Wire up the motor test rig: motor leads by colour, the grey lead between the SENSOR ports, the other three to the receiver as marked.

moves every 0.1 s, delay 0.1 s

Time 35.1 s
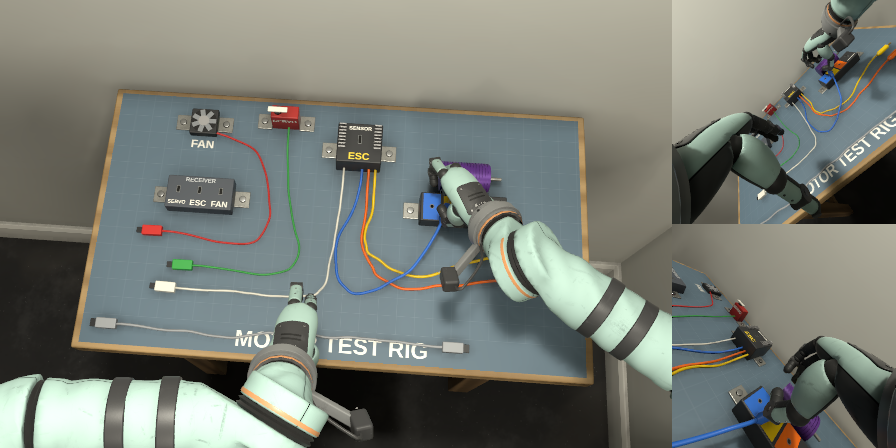C572 R530731334480594526470469590013t514521590i514558591m505536562e602694253 L487708283500600500496500400081t513510603i518411604m503410605e411659252

R499493494510484477500
R500494494510485477500
R501496494509485477500
R501497493509484477500e495483498
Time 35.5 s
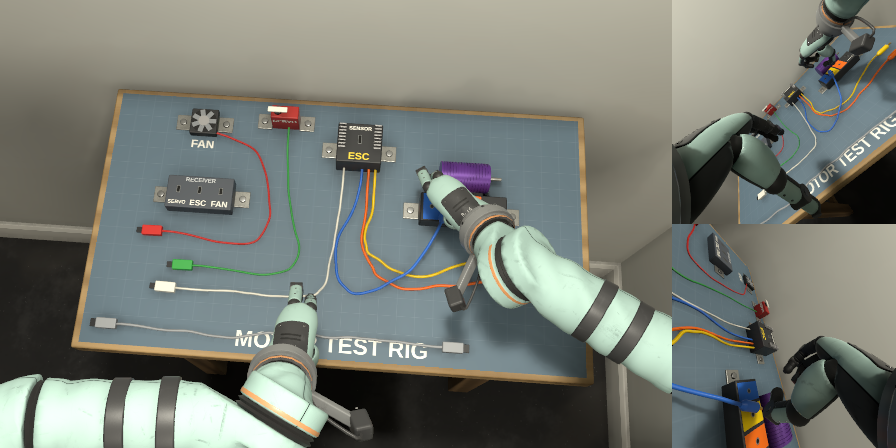C572 R531729333506592538439473574013t514521590i514558591m505536562e600688252 L487708283500600500496500400081t513510603i518411604m503410605e411659252

R502498493510484477500e492476497 Le501502502
R502499493510485477500e490474496
R502501493508487480500e488476497
R501503494507489484500e488480498
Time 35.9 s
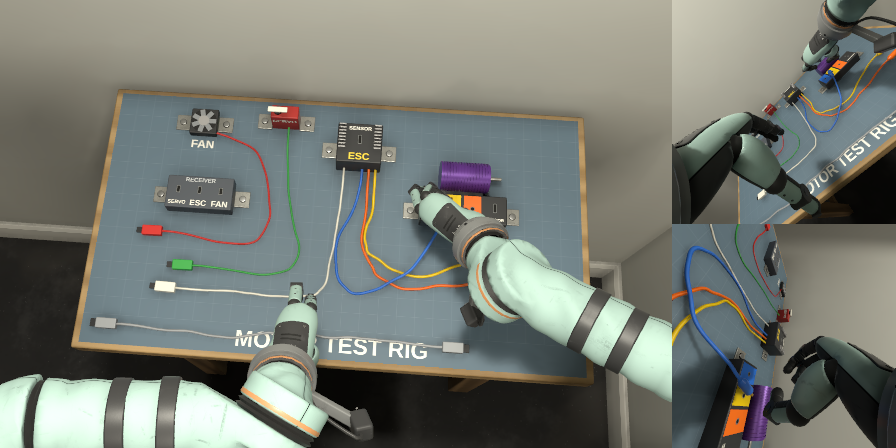C572 R532728331525580555416489554013t514521590i514557591m505536562e598678250 L487708283500600500496500400081t513510603i518411604m503410605e411659252

R501504496505492488500e490487500
R501504497503495492500e493493501
R500503497501497496500
hold
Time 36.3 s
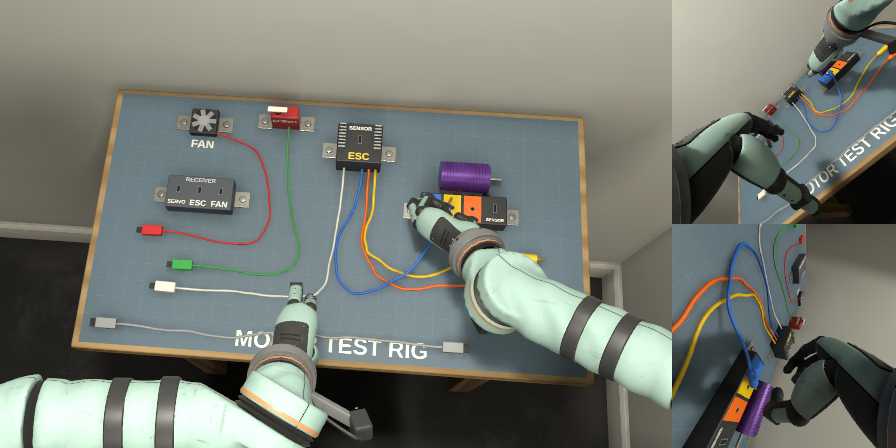C572 R533730330531571563410500544013t514521590i514557591m505536562e594671249 L487708283500600500496500400081t513510603i518411604m503410605e411659252

hold
R500498499
R500499499
R501504501501499500500
R502509503e497505505
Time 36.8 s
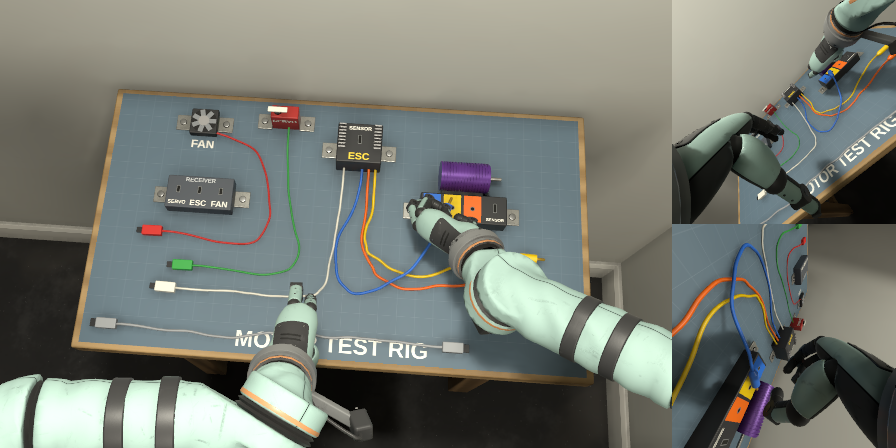C572 R533731330530571563410500543013t514521590i514557591m505536562e594671249 L487708283500600500496500400081t513510603i518411604m503410605e411659252

R503511504500498500500e496504505
R502511503e497505505
R502512501500498500500e497507506
R501512500501498500500e498507505
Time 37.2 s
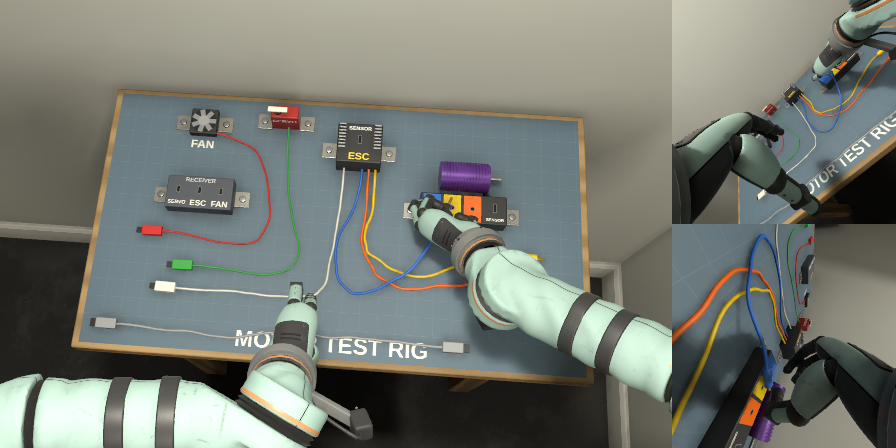C572 R534736332529571564409500541013t514521590i514557591m505536562e594673251 L487708283500600500496500400081t513510603i518411604m503410605e411659252

R501508500e497506505
R500505500e496503504
hold
hold
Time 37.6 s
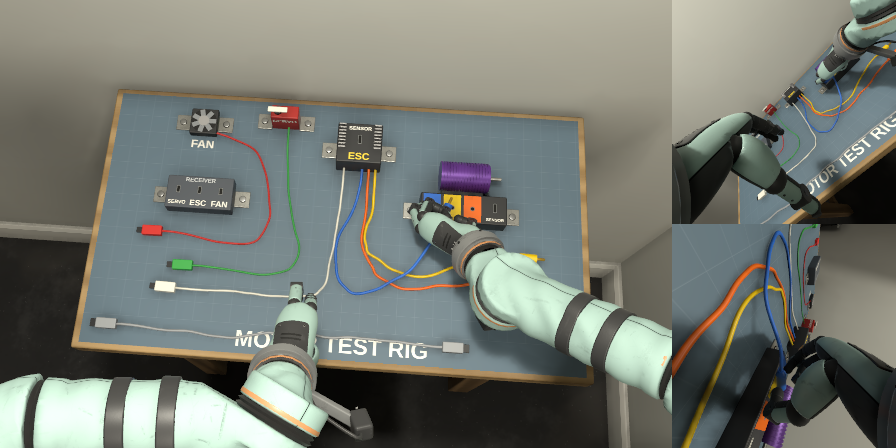C572 R535741333528570565408500540013t514521590i514557591m505536562e593674252 L487708283500600500496500400081t513510603i518411604m503410605e411659252

R500498498
Rt500502500i500498500
Rt501504500i501495500
hold
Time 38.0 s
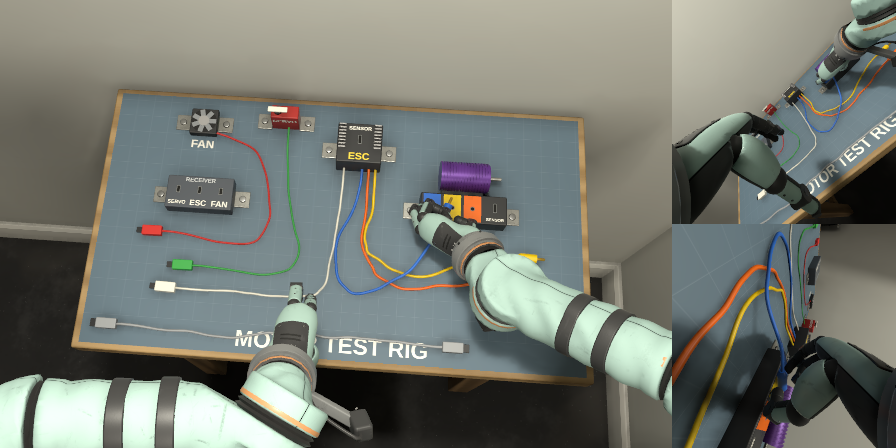C572 R535740332528570565408500540012t514522590i514557591m505536562e593675252 L487708283500600500496500400081t513510603i518411604m503410605e411660252

Rt500504500i500495500
Ri500495500
Ri500495500
Rt500502500i500495500
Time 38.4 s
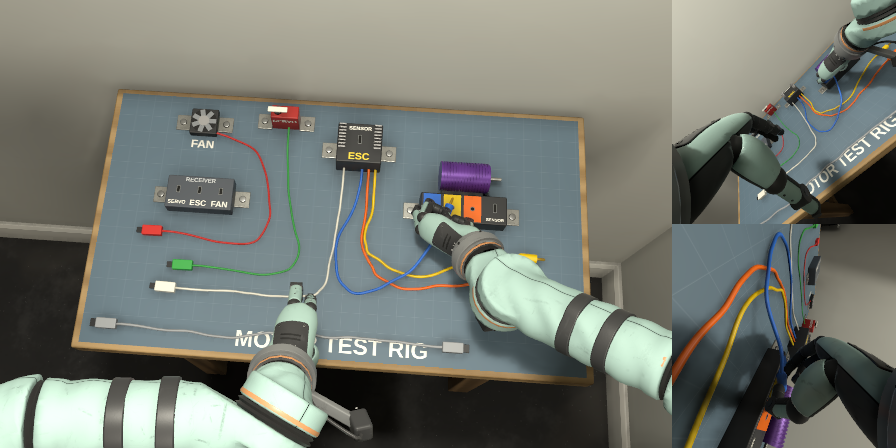C572 R535741332528570565408500540005t514526590i515551592m505536562e593675252 L487708283500600500496500400081t513510603i518411604m503410605e411660252

Rt500502500i500495500
Rt500499500i500499500
Rt500501499i500498498m500500499
Rt501504497i501496496m500500497
Rt501506497i501494496
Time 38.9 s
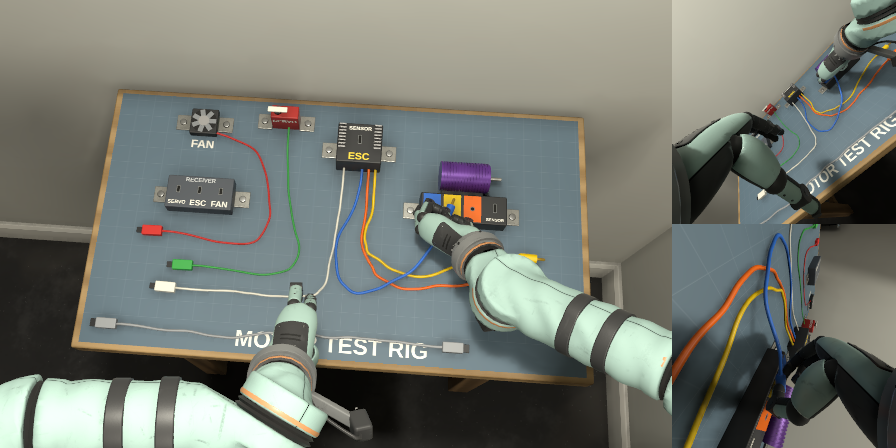C572 R535740332528570565408500540004t514526591i515548592m505536562e593675252 L487708283500600500496500400081t513510603i518411604m503410605e411660252

Rt501506498i501495498m500500497
Rt500503499i500497499m500500497
hold
Rm500500497
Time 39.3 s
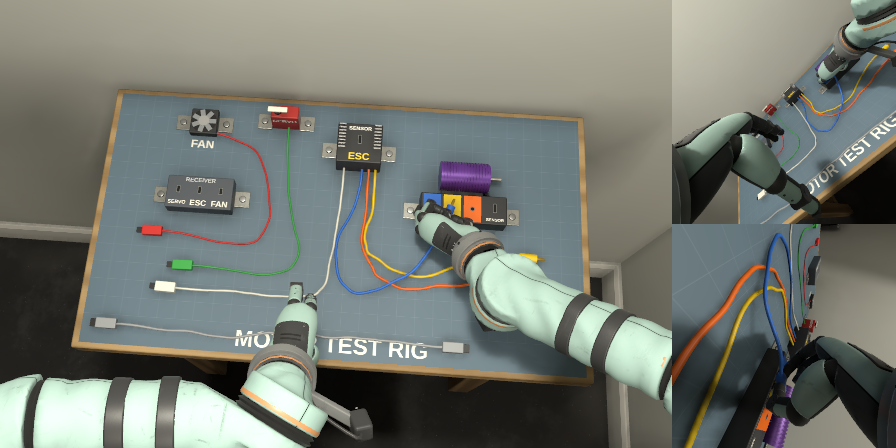C572 R535740332528570565408500540003t515527590i515547591m505536559e593675252 L487708283500600500496500400081t513510603i518411604m503410605e411660252

hold
hold
R500496499
R500493499
R500492499497504506500
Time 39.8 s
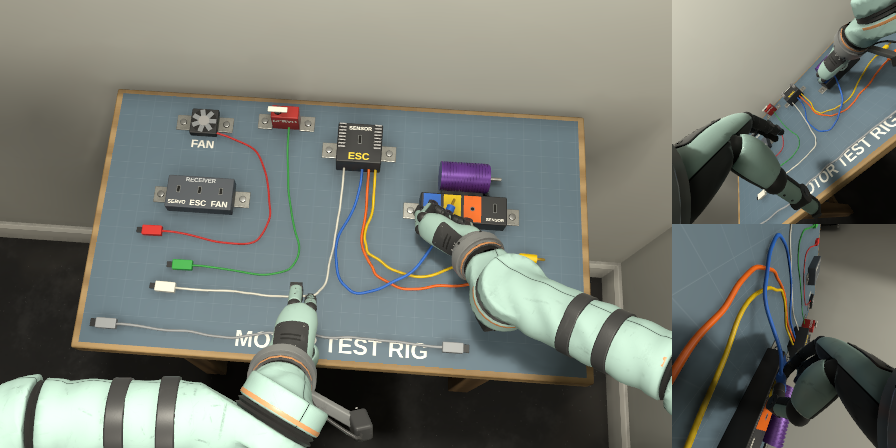C572 R535740332528570565408500540003t515527590i515548591m505536556e593674252 L487708283500600500496500400081t513510603i518411604m503410605e411660252

R500492500494508511500
R500492500494509513500
R500491500494509514500
R501491500494509514500
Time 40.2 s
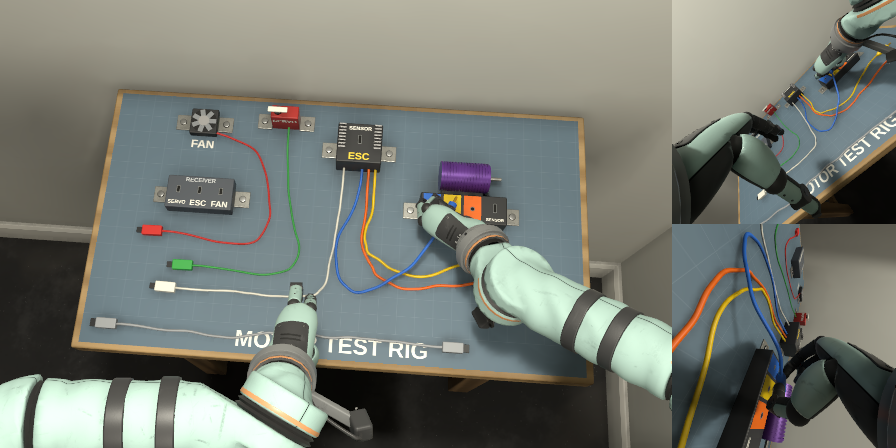C572 R535737332524578558413490548003t515527590i515548591m505536556e594674251 L487708283500600500496500400081t513510603i518411604m503410605e411660252

R501492500494509514500
R501492500494509514500
R501492500494509514500
R501492500494510514500
